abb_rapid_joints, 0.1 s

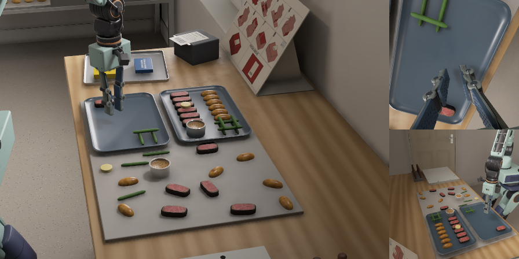R joints -58 36 -7 105 6 39 95, 323 390 79, 0 1 -100, -74 -68 -1, 23. Torso joints 382. Base. Camera 410 -1186 894, 7 87 -50, 100 -8 0
MoveAbsJ [-58.1,36.0,-6.6,105.1,6.4,38.8,95.2], vmax, fine, tool0;
g_MoveTo 23.1;
Set_torso [382.4];
Set_base [0.0,0.0,0.0];

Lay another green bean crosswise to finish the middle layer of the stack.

MoveAbsJ [-53.4,33.7,-4.6,109.4,3.8,36.9,84.4], vmax, fine, tool0;
Set_base [-0.2,0.0,0.0];
